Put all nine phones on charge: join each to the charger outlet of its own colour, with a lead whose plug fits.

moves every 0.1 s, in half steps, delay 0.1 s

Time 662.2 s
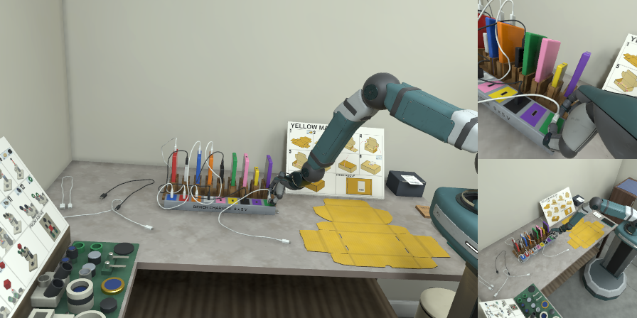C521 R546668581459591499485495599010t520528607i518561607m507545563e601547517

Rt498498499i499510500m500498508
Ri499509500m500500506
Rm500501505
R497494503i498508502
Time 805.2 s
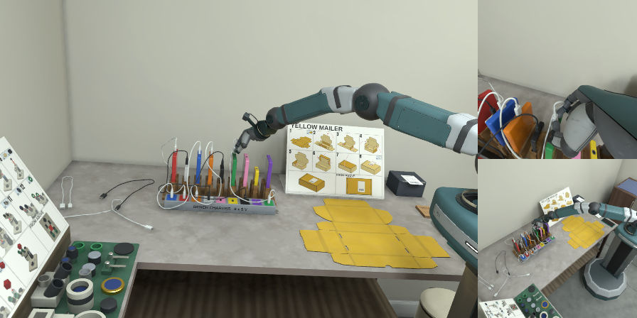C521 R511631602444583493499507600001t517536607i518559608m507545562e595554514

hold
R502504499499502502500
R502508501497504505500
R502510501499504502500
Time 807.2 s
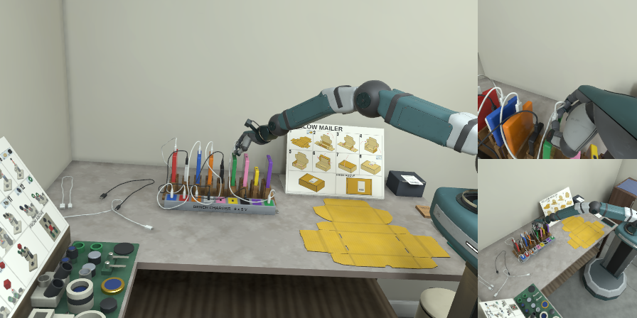C521 R511632602444583499492496600001t518536607i518559608m507545562e595552514

R499514498499504504500
R500516500499502502500
R498516499499498496500
R498516499
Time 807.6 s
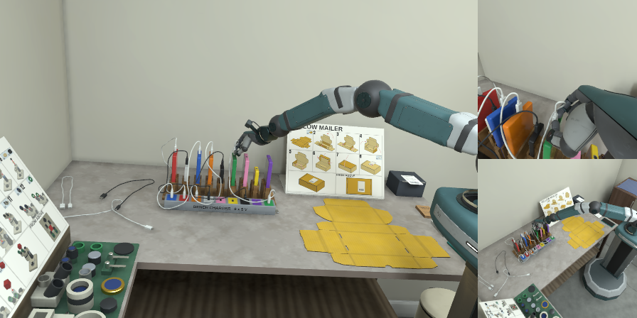C521 R511632602442582500494495600001t518536607i518559608m507545562e595552514

hold
hold
R500514500
R500510500498500501500
R500508500
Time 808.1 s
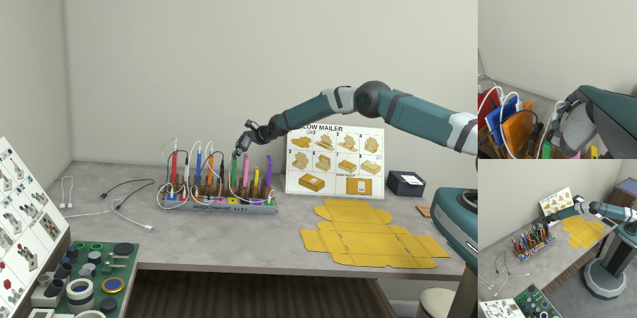C521 R511632602444583500493495600001t518536607i518559608m507545562e595552514

R500504500500500500500
hold
hold
R501504502
R499504504
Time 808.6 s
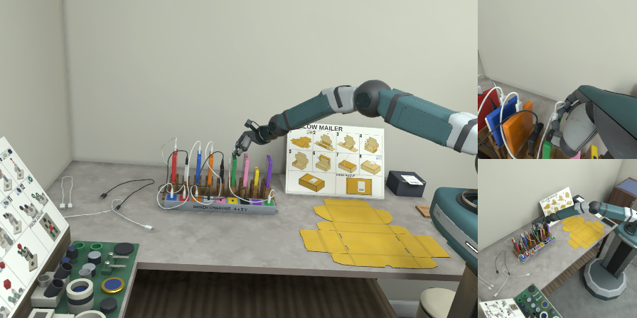C521 R511632602443582500493495600001t518536607i518559608m507545562e596552514

hold
hold
hold
R500500500t502520487i504482488
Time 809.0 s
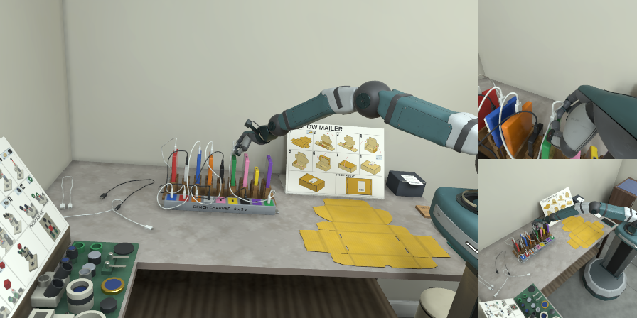C521 R511632603443582500493495600001t518536607i518559608m507545562e596552514

R499498498t502518488i504483489
R497494497t502518489i504484490
R499490496t501517490i503485491
R499486498t501516490
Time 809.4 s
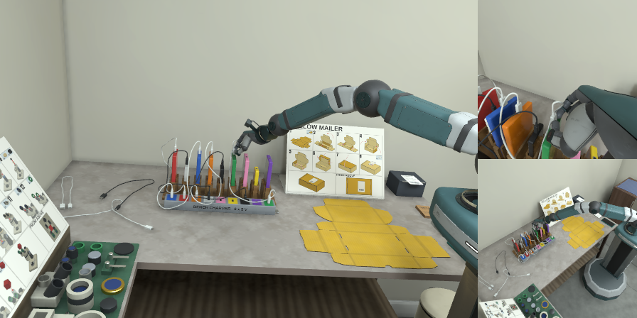C521 R511632602443582500493496600001t518536607i518559608m507545562e596552514

R500486500t502515491i503486492
R500492500
hold
hold
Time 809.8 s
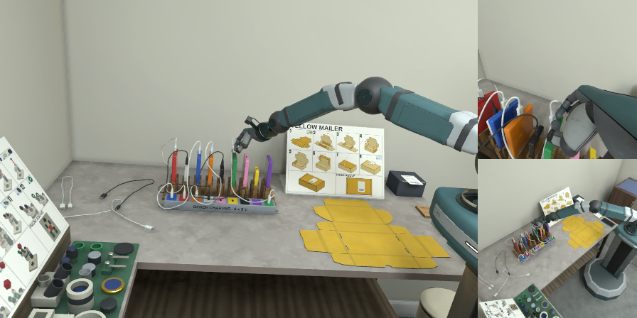C521 R511629602443582500493496600001t518536607i518558609m507545562e596550513

Ri503487492
R511500501
R532502503500504500500t501514492
R547502505500506500500
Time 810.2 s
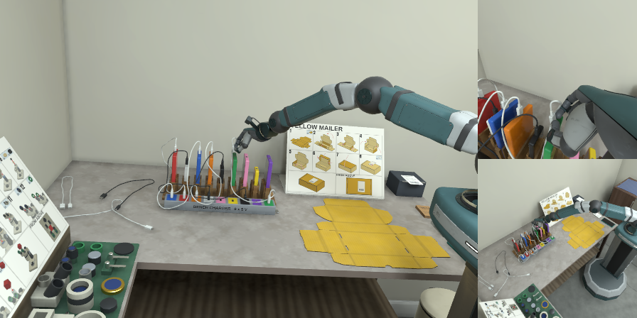C521 R511629602444583500493495600001t518536607i518558609m507545562e596549513

R551502504499506498500
R549504504499504498500
R549508504499506498500
R537516504
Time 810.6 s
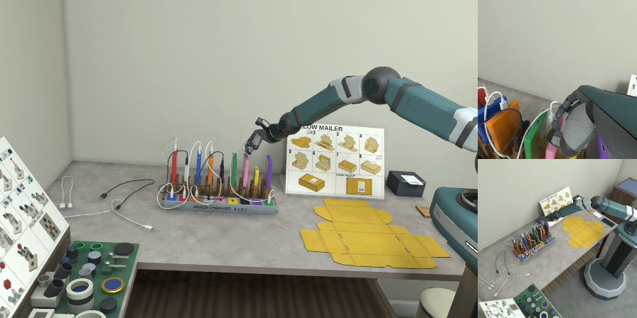C521 R522630603444583502497496600001t518536607i518558609m507545562e600542514

R517530501500502500500
R504538501
R498532501
R496520499
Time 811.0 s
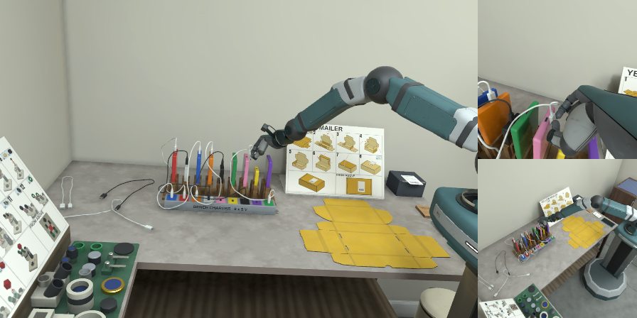C521 R527636603444583503499496600001t518536607i518558609m507545562e601543515

R491508498
R491502498500498500500
hold
hold
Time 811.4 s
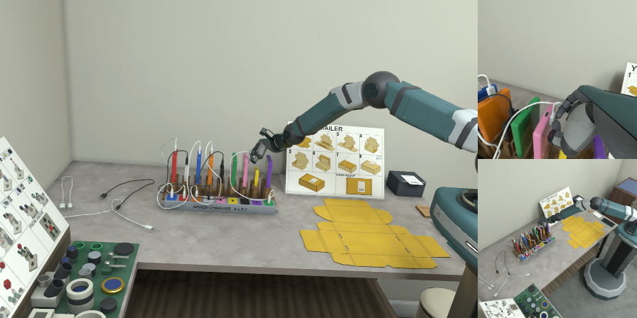C521 R526639603444583503499496600000t516537607i518558609m507545562e600546516

R496498501
hold
hold
hold
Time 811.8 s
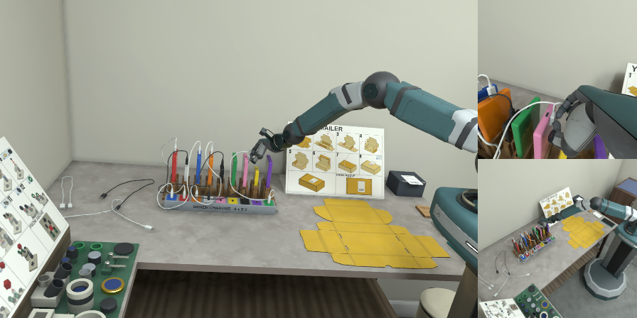C521 R526639603444583503498496600000t516537607i518558609m507545562e600546516

hold
R494500500499502504500t504513493i503488493
R489500499500504508500t504511494i502489494
R487498500501498498500t504510495i501490494
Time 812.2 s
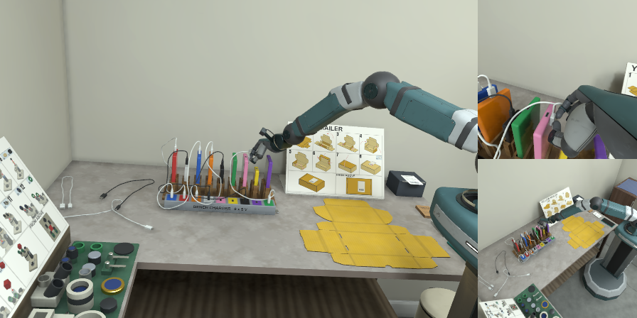C521 R526639603443582503499496600000t516537607i519558609m507545562e600546516

R489498499500490487500t503509495i499491494
R492498500500496494500t503509495i501491495
R494500500500504506500t503508496i501492496
hold
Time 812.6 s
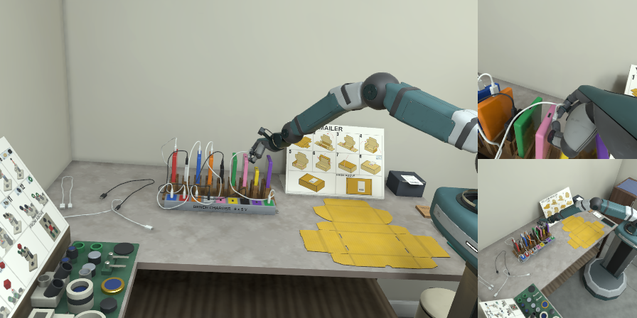C521 R525639603445584502497496600001t516536607i518559609m507545562e600547516

R494500500502498499500
hold
R494500500499498498500
hold
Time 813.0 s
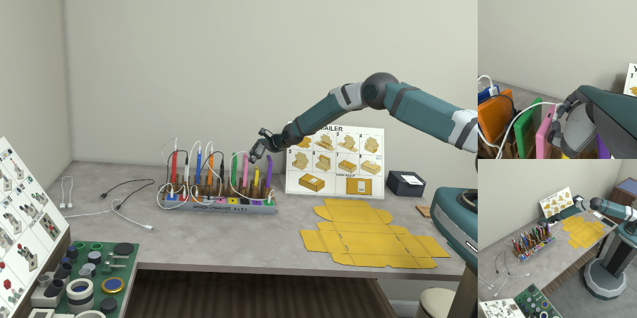C521 R525638603444583503498495600001t516536607i518559609m507545562e600547516

Rt504507497i502493497
R494500500500500500500i501493497
R494500500501502504500t504506497i501494497
R496500499499504504500t503506498
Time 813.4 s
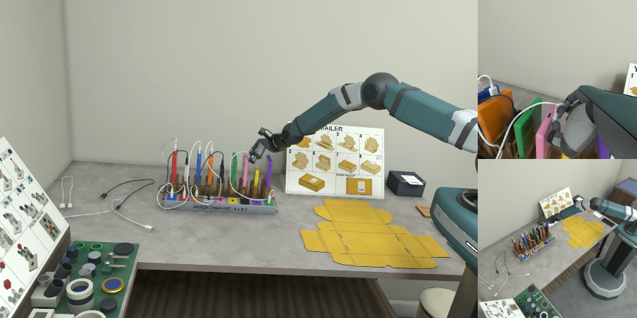C521 R525638603444583502498496600001t517536607i518559609m507545562e600547516

R494500500501498496500t502504499i501496498m500499501
R494498500501492489500m500499502
R494498500500496494500m500499503
R496500499501502502500
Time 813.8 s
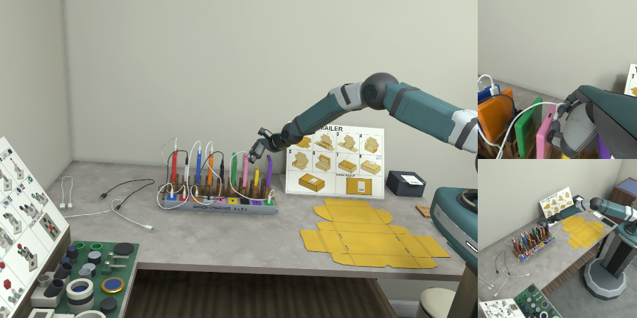C521 R525639603445584502497496600001t517536606i518560609m507545563e600547516

R496500499501502504500
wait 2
Rt502506497i501493496m500500501
R496498501t503510495i502489494
R502496501t503512494i502488493m500500499
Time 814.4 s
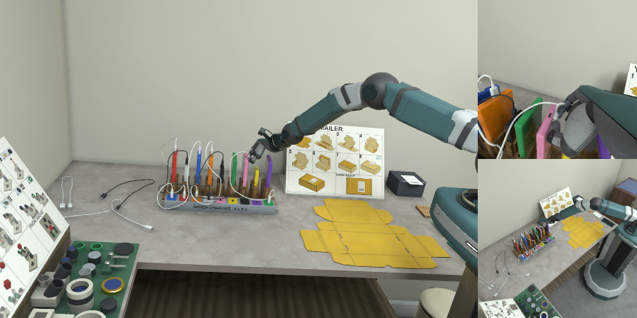C521 R524639603444583502498496600001t517536606i518560609m507544566e600547516

R506490500500502500500m500501498
R506466500
R501444498500500500500t502510495i502489494m500501498
R491454476499496496500t501507497i501493497m500500498
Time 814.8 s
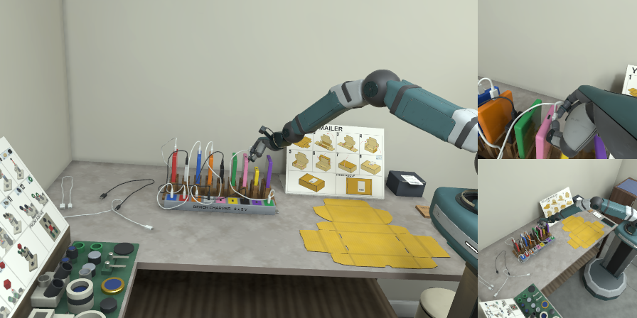C521 R525635603444583503498496600001t518536607i518559608m507545564e600544515

R478476452496490493500
R470490442493488492500
R470496440493488492500
R460496449493488492500
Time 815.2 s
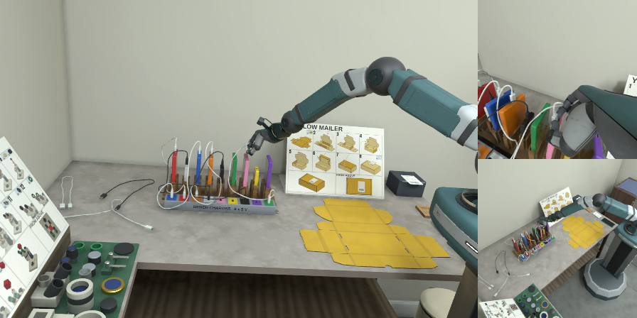C521 R521629595447585497493499600001t519535607i518559608m507545563e599536511

R449500463493488492500
R444502485494492493500
R448502509495498497500
R470502534495508506500t501508496i502492496
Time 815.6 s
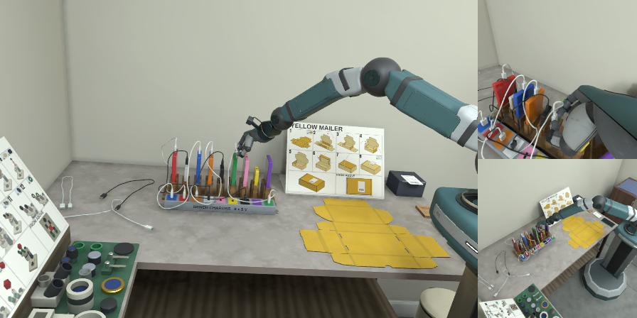C521 R512628587453588490485504599001t519535607i518559608m507545562e595538508

R497502553495516512500t500509495i502491495
R513502552495518512500t500511495i502490495
R517504543497516511500
R514508527500512508500
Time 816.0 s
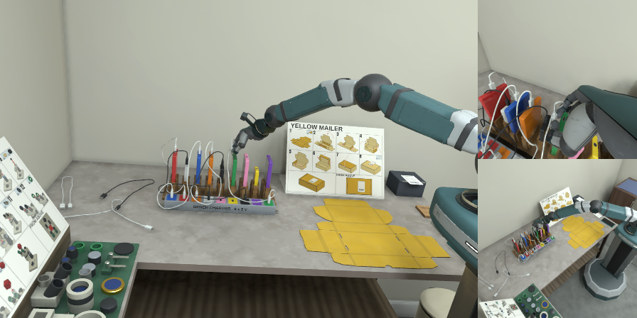C521 R509629596447584491494507600001t518535607i519559608m507545562e594548512

R511510516500506506500
R508508506
hold
hold
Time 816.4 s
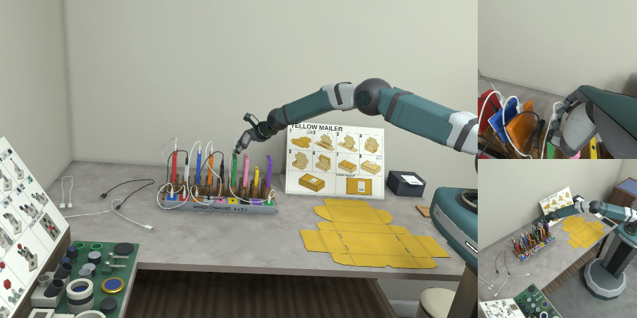C521 R511631600443582494500508600001t518536607i518559609m507545562e595551513

R501504502501502502500
R501508502501502504500
R500506500501502504500
hold
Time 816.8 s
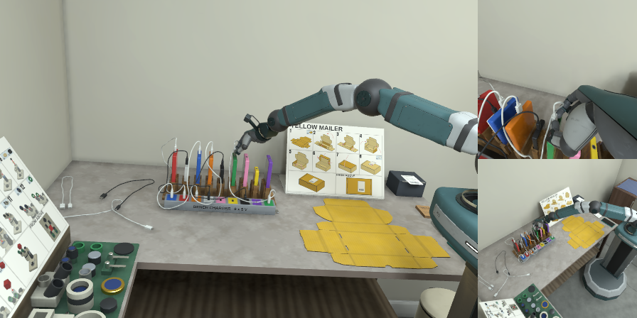C521 R511632601442581494500507600001t518536607i518559609m507545562e595551513

hold
hold
R502502499
R502504499
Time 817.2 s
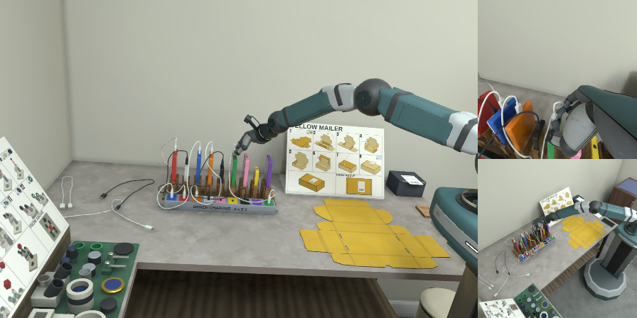C521 R511632601441581495501507600001t518536607i518559609m507545562e595551513

R500502500
hold
Rt501511494i502489494
Rt501512493
Ri502488493
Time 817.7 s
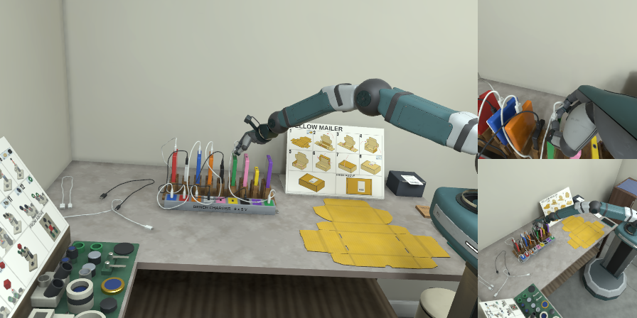C521 R511632601441581495501507600001t518536607i518559609m507545562e595551513

R500504500
R500506500
hold
hold
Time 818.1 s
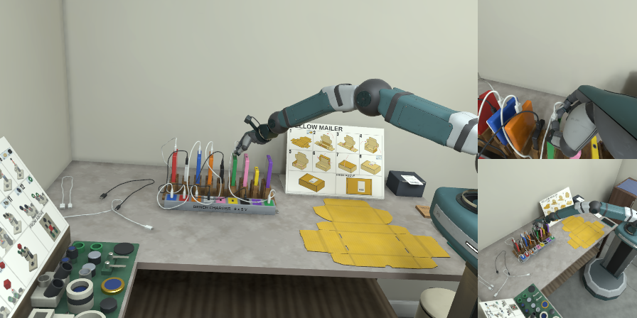C521 R511632601441580495501506600001t518536607i518559608m507545562e595551513

R500500500
R499496502
R498496507
R499496511
R500500508
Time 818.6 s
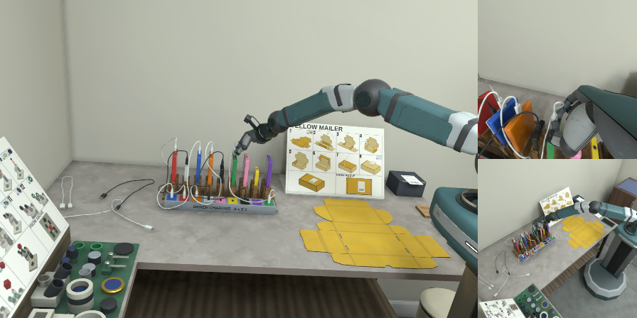C521 R511632601441581495501507600001t518536607i518559608m507545562e596552514

R501506504
R500506500
hold
hold
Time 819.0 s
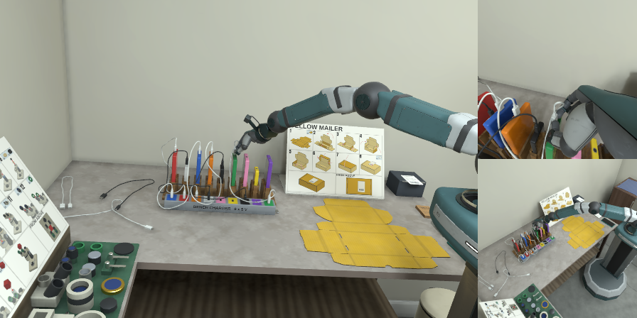C521 R511632602441581495501506600001t518536607i518559608m507545562e596553514

R501504502
R499504504500500500500
hold
hold
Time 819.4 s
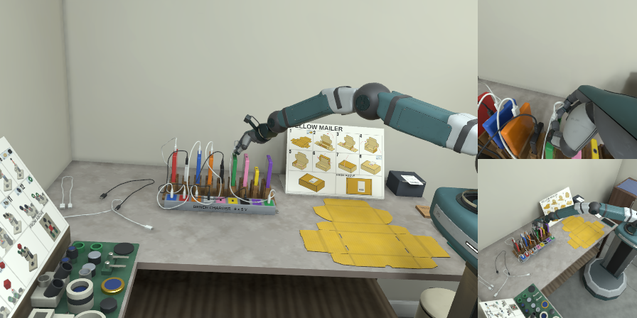C521 R511632603441581496501506600001t518535607i518559608m507545562e596554514

hold
hold
R499504502
hold
R501504502
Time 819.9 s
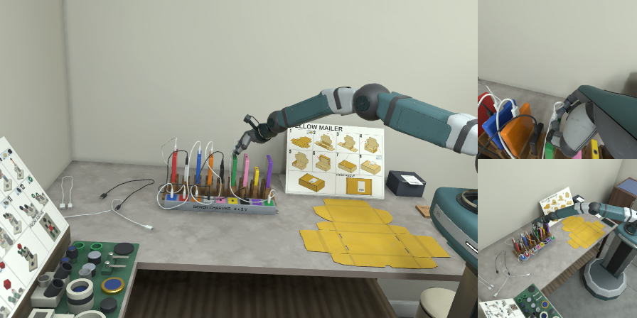C521 R511632603441581496501506600001t518535607i518559608m507545562e596554514

hold
hold
R501500502492504500500
R500496500488508501500
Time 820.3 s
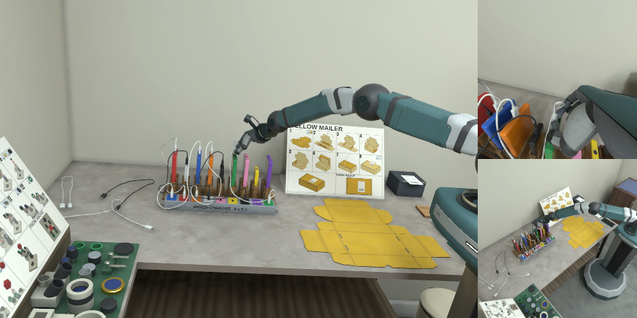C521 R511632603441581495502507600001t518535607i518559608m507545562e596554514

R500494500492506500500
R499494498
R499500498
hold
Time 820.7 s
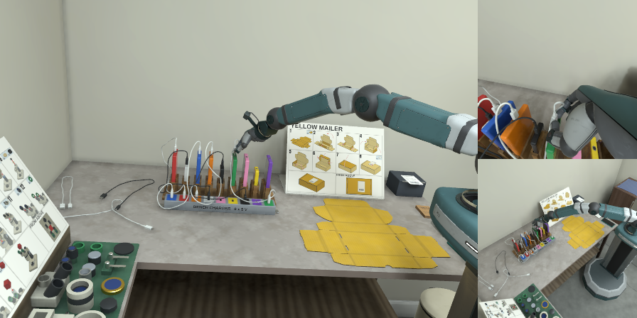C521 R511631603441580493505512599001t518535607i518559608m507545562e596555514

R500506500
R500506500
R500504500
R500504500
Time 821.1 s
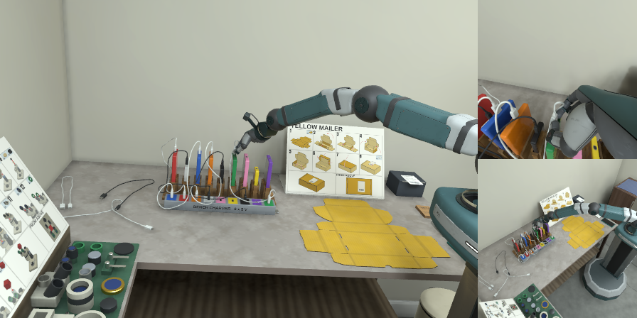C521 R511632603441580493505512599001t518536607i518558608m507545562e596556514

hold
hold
hold
R500498500i502490494
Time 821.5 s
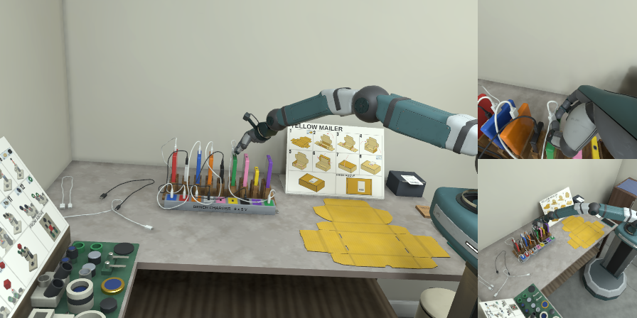C521 R511632603441580493505512599001t518535607i518558608m507545562e596556514

R500492500t501511494i502491495
R510484499504498499500
R525480501508498498500t501510494i502492495
R536486502510496499500
